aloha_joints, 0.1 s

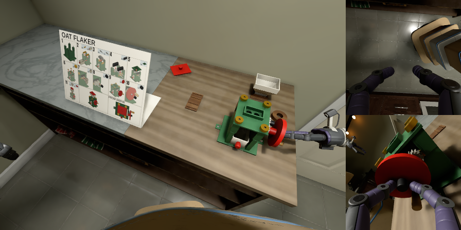R joints 41 68 -74 50 -73 85 124, 304 -414 105, 30 94 -19, 55 -33 -76, 22, tips 0 -20 146, 0 18 146. L joints 147 54 -125 136 -77 31 -128, 270 333 256, 0 0 -100, -41 -91 0, 30, tips 0 24 146, 0 -23 146. Torso joints 591. Base. Camera 89 -11 571, 59 -7 -80, -13 -99 0
[2.571, 0.942, -2.178, 2.381, -1.344, 0.540, -2.241, 0.24, 0.000, 0.024, 0.146, 0.000, -0.023, 0.146, 0.716, 1.191, -1.298, 0.867, -1.268, 1.483, 2.156, 0.17, 0.000, -0.020, 0.146, 0.000, 0.018, 0.146, 0.591, 0.000, 0.000, 0.000]

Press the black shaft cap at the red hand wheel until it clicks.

[2.571, 0.942, -2.178, 2.381, -1.344, 0.540, -2.241, 0.24, 0.000, 0.024, 0.146, 0.000, -0.023, 0.146, 0.730, 1.203, -1.341, 0.870, -1.223, 1.509, 2.183, 0.17, 0.000, -0.020, 0.146, 0.000, 0.018, 0.146, 0.591, 0.000, 0.000, 0.000]
